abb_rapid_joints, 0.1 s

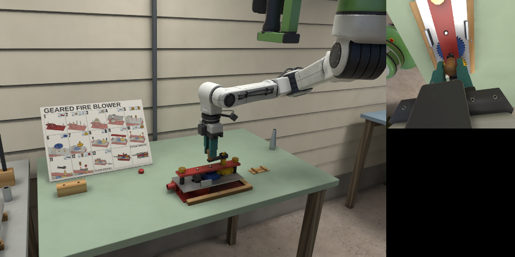R joints 29 70 -107 123 65 -90 7, 707 191 154, 0 -5 -100, 100 0 0, 25. Torso joints 564. Base. Camera -178 723 609, 84 -43 -33, -45 -89 4
MoveAbsJ [29.1,70.2,-106.7,122.7,64.6,-90.2,7.4], vmax, fine, tool0;
g_MoveTo 25.5;
Set_torso [563.5];
Set_base [0.0,0.0,0.0];

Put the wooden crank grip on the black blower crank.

g_MoveTo 37.1;
Set_base [-0.1,-0.1,0.0];
